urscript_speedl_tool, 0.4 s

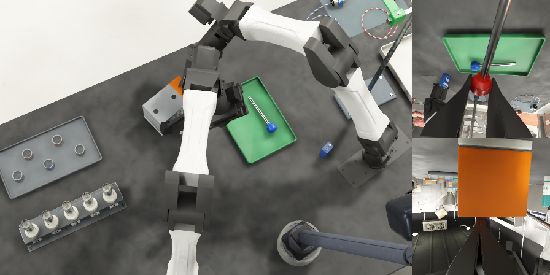R -21 1534 712, -63 35 -70, 78 22 -59, 0. L 72 1493 601, 49 87 9, -21 1 98, 24. Camera 1620, 2 94 35, 100 -3 0

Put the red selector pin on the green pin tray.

speedl(in_tool([0.000, 0.000, 0.000, 0.00, 0.00, 0.00]), a=5) # right
rq_move(255) # right
speedl(in_tool([-0.028, -0.036, 0.088, 0.21, 0.20, 0.91]), a=5) # left
rq_move(181) # left
